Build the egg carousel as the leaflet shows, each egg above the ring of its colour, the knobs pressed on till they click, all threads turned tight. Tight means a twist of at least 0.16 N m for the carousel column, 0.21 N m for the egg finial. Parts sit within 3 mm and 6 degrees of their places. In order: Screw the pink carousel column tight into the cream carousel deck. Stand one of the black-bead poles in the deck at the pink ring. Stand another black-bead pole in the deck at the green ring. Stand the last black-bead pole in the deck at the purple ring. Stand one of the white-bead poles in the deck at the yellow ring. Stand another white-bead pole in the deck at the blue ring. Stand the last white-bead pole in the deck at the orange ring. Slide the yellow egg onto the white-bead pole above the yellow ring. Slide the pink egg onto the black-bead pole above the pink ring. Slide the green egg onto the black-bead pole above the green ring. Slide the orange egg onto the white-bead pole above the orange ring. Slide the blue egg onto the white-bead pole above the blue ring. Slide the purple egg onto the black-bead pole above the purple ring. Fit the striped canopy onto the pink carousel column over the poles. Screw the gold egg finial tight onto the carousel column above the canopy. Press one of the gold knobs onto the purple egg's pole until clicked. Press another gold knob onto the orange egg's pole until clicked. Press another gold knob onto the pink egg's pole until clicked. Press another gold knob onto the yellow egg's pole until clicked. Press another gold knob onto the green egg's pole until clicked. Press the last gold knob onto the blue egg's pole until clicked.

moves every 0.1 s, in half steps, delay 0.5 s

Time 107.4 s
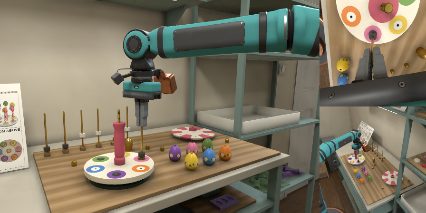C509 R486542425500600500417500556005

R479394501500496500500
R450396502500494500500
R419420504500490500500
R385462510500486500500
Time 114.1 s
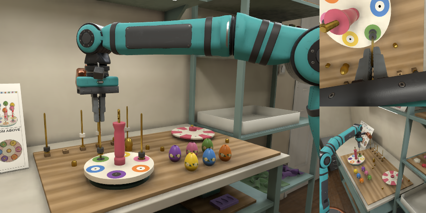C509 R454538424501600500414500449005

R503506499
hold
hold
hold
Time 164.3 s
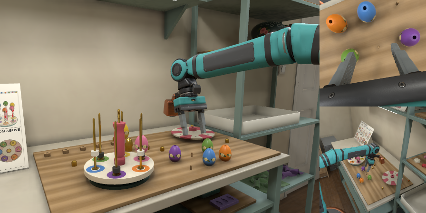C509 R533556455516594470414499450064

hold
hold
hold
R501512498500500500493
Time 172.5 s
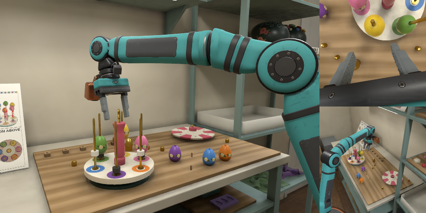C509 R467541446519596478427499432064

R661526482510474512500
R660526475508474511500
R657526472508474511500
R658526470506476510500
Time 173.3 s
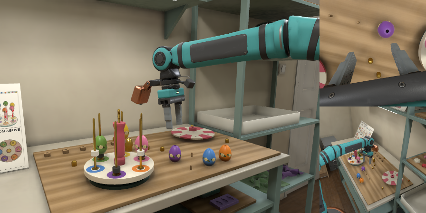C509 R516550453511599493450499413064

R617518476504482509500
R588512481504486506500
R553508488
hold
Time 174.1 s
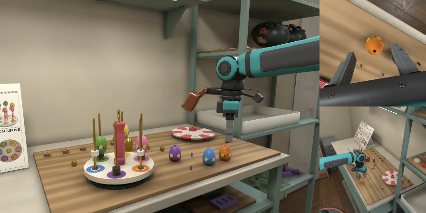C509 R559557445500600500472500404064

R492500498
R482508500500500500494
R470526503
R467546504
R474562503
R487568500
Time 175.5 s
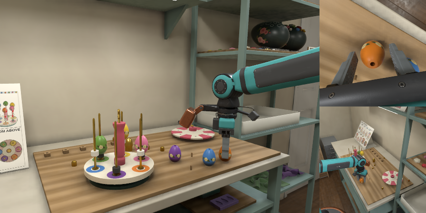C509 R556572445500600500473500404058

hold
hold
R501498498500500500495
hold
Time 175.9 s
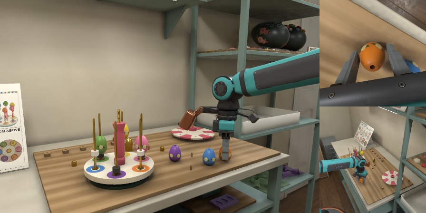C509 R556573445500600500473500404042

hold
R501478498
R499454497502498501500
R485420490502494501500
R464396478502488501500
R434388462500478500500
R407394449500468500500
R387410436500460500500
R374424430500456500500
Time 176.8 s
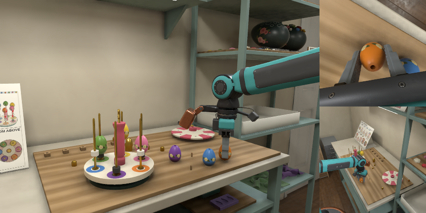C509 R556571445500600500473500404041

R370434426497454501500
R368436425497454501500
R365438426497454501500
R366436424499454502500
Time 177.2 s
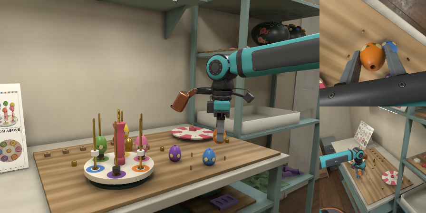C509 R547554440500600501483501401041

R365438426499452502500
R368438425499454502500
R373442427499454502500
R382450432497458501500
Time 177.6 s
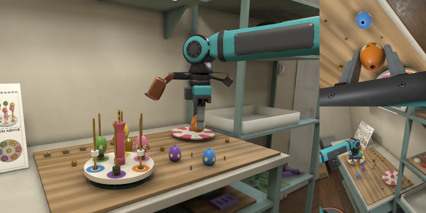C509 R527543429501600501508501400041

R408470447497468501500
R436490463498478499500
R466502478500488500500
hold
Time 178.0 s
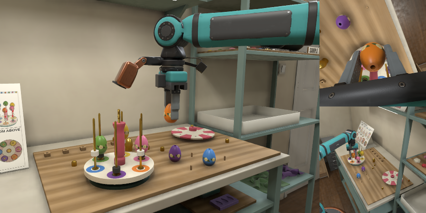C509 R505533418500600501533501406041

hold
hold
hold
R500502500
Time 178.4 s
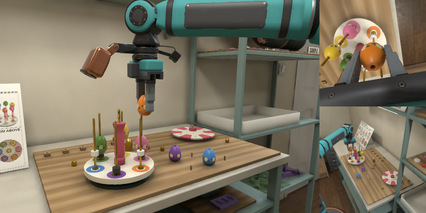C509 R489527408500600500551500414041

R500508500
R503514499
R503518499
R504524497
R503536499
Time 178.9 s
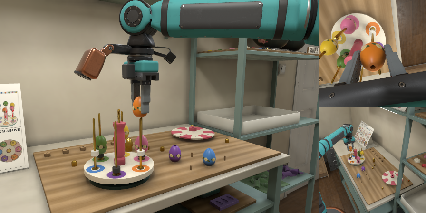C509 R487528407500600500553500415041

R503556499
R503574499
R504584497
R504580497
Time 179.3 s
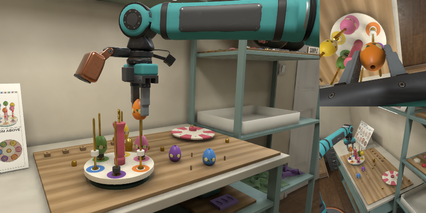C509 R486530407500600500553500415041

R503564499
R503546499
R503526499
hold
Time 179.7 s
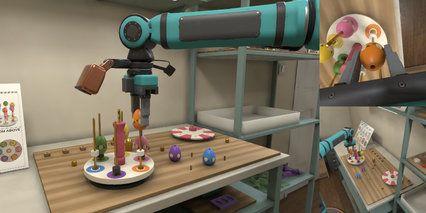C509 R486538407500600500553500415041

hold
hold
hold
R501496498500500500517
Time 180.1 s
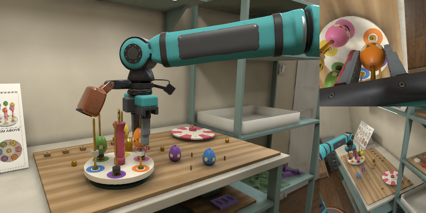C509 R487550407500600500553500415041

R501492498
R501476498
R507460499
R523450507
R546450521
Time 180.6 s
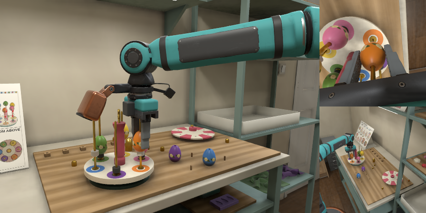C509 R487551407500600500553500415041

R581462539500502500500
R611474556500502500506
R634482567500504500500
R645484573500504500500
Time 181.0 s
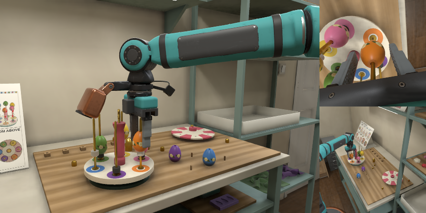C509 R486549407500600500553500415058

R649486573500504500500
R651490574500504500500
R648502574
R645520573501504498500
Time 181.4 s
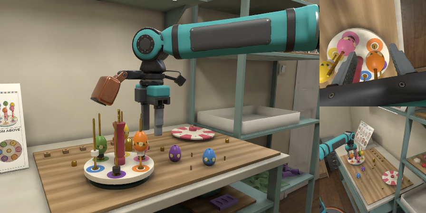C509 R496543413500600500553500415062

R627552564
R605578550
R569588532503502499500
R538576517
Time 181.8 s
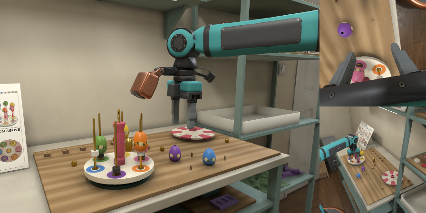C509 R520541424499600499551500414064

R514550507
hold
hold
R501500498
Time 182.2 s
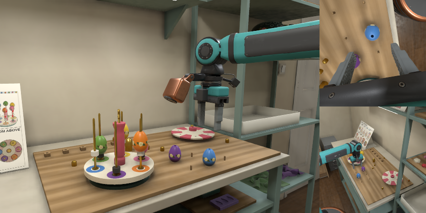C509 R541547435499600499550499413064

hold
hold
R492502494
R484508487500500500494
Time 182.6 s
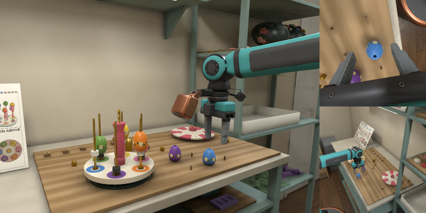C509 R545557438500600500549500413064

R475526483
R471544481
R478562487
R487570491
R496560496
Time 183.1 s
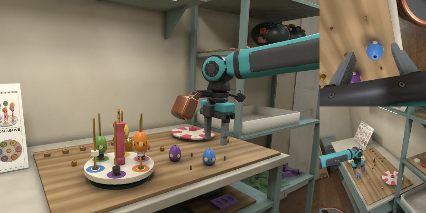C509 R545558438500600500549500413064

R502546496
R501526498
hold
hold
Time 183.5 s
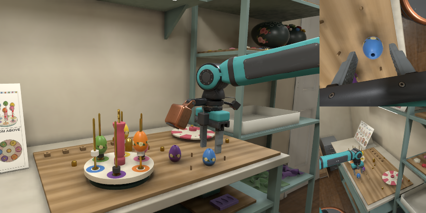C509 R540567435500600500549500413058

R501498498500500500479
hold
hold
hold
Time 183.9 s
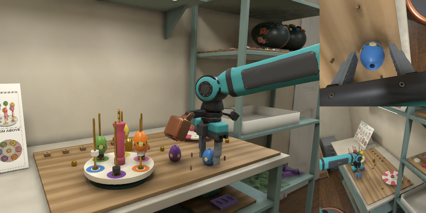C509 R540573435500600500549500413058

hold
R503498499500500500495
hold
hold
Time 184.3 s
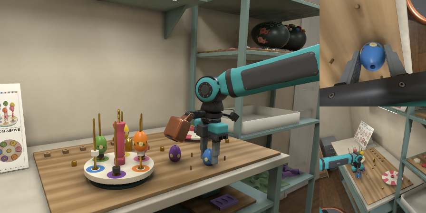C509 R540573435500600500549500413041

R501478498
R499454497
R489418495
R476390490
R451374482
R426372474
R402384464
R385398458500498500500
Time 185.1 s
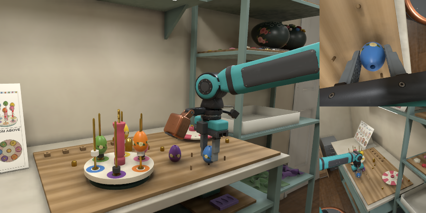C509 R540569435500600500549500413041

R371412453
R364422450
R360428450
R360430450
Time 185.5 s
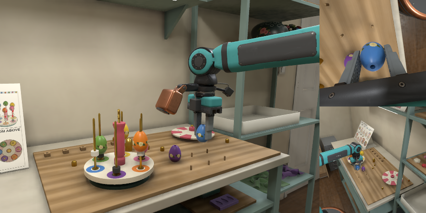C509 R532550432500600500549500413041

R360430450499498502500
R361432451
R362432449
R361434448
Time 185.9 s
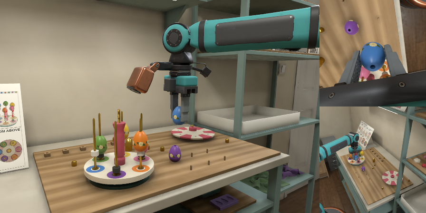C509 R508534424500600500550500413041

R359446447
R361464448500498500500
R378504457
R403540465
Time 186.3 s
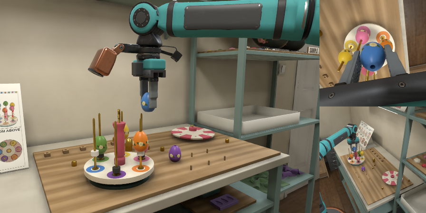C509 R489525417500600500551500414041

R440562477
R471560487
R490542493
hold
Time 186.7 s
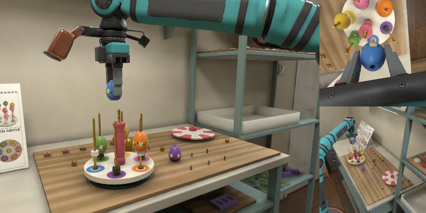C509 R466517409500600500551500414041

hold
hold
hold
R503504499
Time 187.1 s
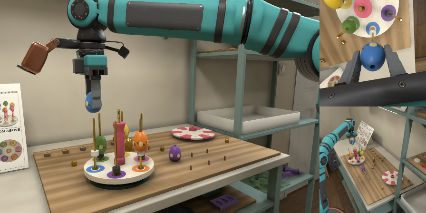C509 R456526406500600500551500414041

R503508499
R503514499
R503516499
R503526499
R503536499
R503556499
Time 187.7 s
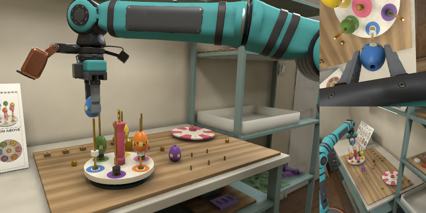C509 R455528405500600500551500414041

R503574499
R503584499
R503582499
R504566497
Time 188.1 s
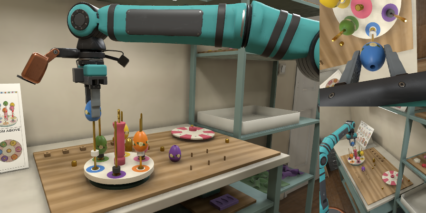C509 R455531406500600500551500414041

R504546497
R504524497
hold
hold
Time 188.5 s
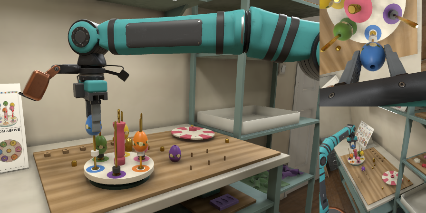C509 R455542406500600500551500414041

hold
R501496498500500500517
R501492498
R501476498
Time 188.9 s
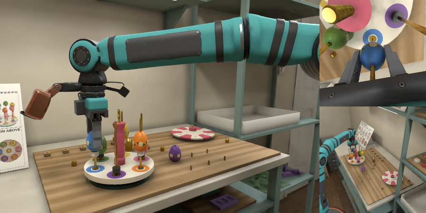C509 R455551406500600500551500414041

R504454500
R510420503500496500500
R520392510501492498506
R544376524503482495500
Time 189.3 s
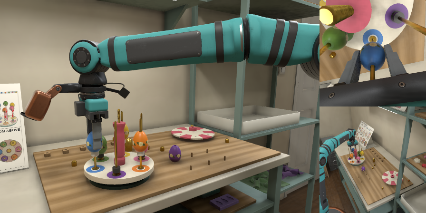C509 R455552406500600500551500414052

R570376539507470490500
R598396558511456487500
R619422571514448485500
R632450580517442484500
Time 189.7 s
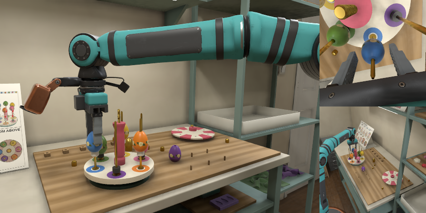C509 R456546406500600500552500414058

R638472585519438485500
R640492586521436486500
R638512587522438487500
R629540582521440488500
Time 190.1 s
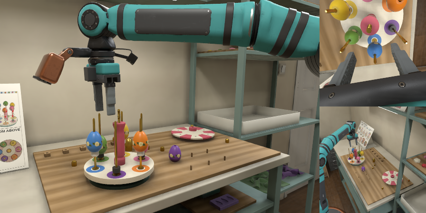C509 R464527411504600503563500423064

R620566578521446490500
R602596565517454493500
R581618552515462496500
R558632536510472498500
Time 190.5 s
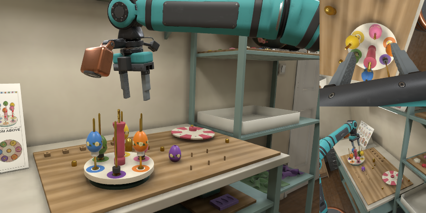C509 R485521425508599515585501448064

R539634524507482499500
R523614512
R512586504503496499500
R507550499
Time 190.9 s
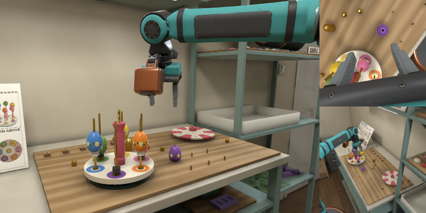C509 R505530438507596528597500477064

hold
hold
hold
hold
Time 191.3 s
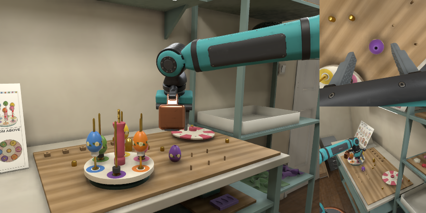C509 R512551443504594533599500490064

R502512496500500500494
R503528495
R503556495
R503572495
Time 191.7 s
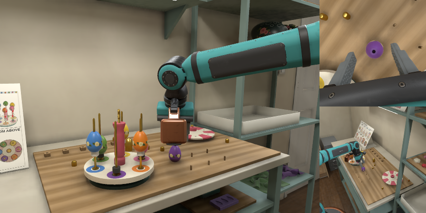C509 R513557443504594534600499490064

R502574496
R502560496
R501536498
R503516499
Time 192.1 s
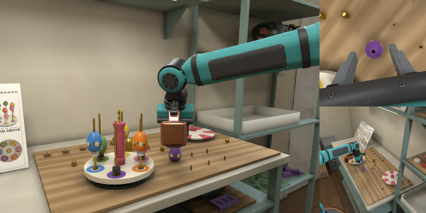C509 R513560443504594534600499490058

hold
R503498499499500502480
hold
hold
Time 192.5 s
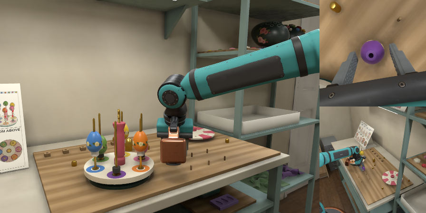C509 R513571442504594534600499490058

hold
hold
R501496498500500500495
hold
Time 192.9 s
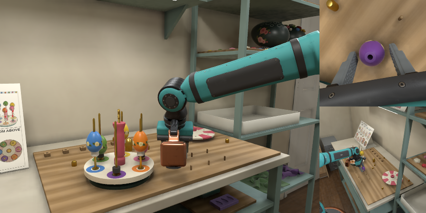C509 R513573442504594534600500490048

hold
R503498499
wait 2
R503478499
R501456498
R500418496502500501500
R497388492
R491364487
R484352479
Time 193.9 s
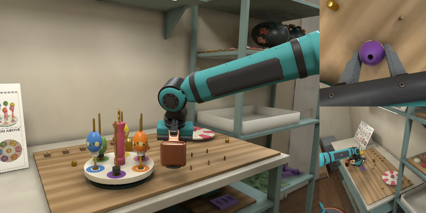C509 R513573442504594533600500490042

R471352465
R456358449
R440378432500502500500
R425398413
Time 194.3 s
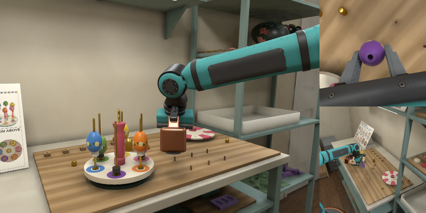C509 R512560442503594534600500490042

R412428400500502500500
R401454390500502500500
R397474384500502500500
R394486382500502500500
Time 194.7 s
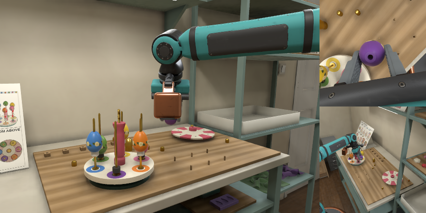C509 R507537436503594534600500490042

R397494384500502500500
R404502392500502500500
R425512413
R450518439
